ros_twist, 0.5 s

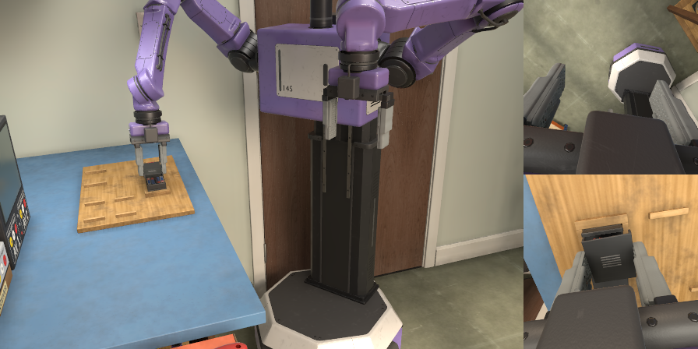R 500 -240 73, 12 6 -99, 83 -56 7, 47. L 488 327 250, 0 0 -100, 0 -100 0, 94. Camera 1266 699 526, -74 -56 -38, -59 80 -4

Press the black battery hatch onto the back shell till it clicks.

right_twist: {linear: {x: -0.012, y: 0.000, z: -0.002}, angular: {x: 0.00, y: -0.01, z: -0.07}}
right_gripper: {position: 0.038}
left_twist: {linear: {x: 0.000, y: 0.000, z: 0.000}, angular: {x: 0.00, y: 0.00, z: 0.00}}
left_gripper: {position: 0.094}
